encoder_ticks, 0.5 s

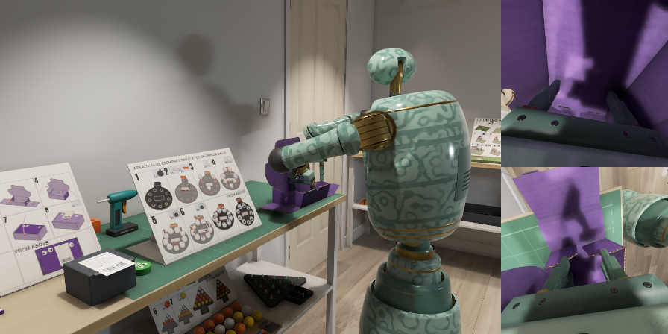R joints 101 35 -99 100 125 -95 2, 479 -134 880, -12 9 -99, -99 0 12, 59. L joints 80 13 -86 88 100 -85 7, 483 -47 817, 0 -31 -95, 100 0 0, 87. Torso joints 259. Base. Camera -358 1374 1249, 62 -77 -18, -78 -62 -1
3192,2450,923,3189,3470,969,2075,59,2962,2201,1074,3050,3183,1084,2132,87,259,0,0,2048

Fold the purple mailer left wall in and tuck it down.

3175,2457,924,3209,3383,1005,2088,35,2948,2196,1069,3036,3171,1093,2121,88,258,0,0,2048
